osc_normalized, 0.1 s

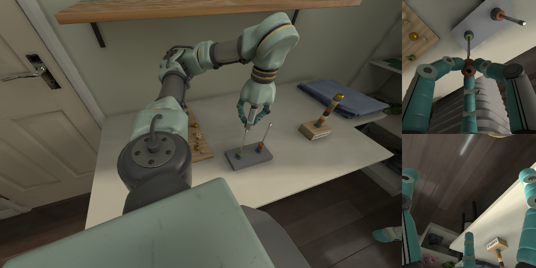R 451 -34 227, 0 0 -100, 0 100 0, 142, tips 0 -82 147, 71 41 147, -71 41 147. L 345 364 218, 0 0 -100, 98 -21 0, 17, tips 0 15 146, 14 -8 146, -16 -8 146. Base. Head 67 46. Camera 56 77 552, 26 64 -72, 92 -38 0

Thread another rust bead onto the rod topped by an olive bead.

[0.000, 0.000, 0.000, 0.000, 0.000, 0.000, -1.00, 0.000, 0.000, 0.000, 0.000, 0.000, 0.000, 0.000, 0.000, 0.000, 0.001, 0.002, -0.022, 0.000, 0.000, 0.000, 0.97, 0.000, 0.000, 0.000, 0.000, 0.000, 0.000, 0.000, 0.000, 0.000, 0.000, 0.000, 0.000, 0.000, 0.000]
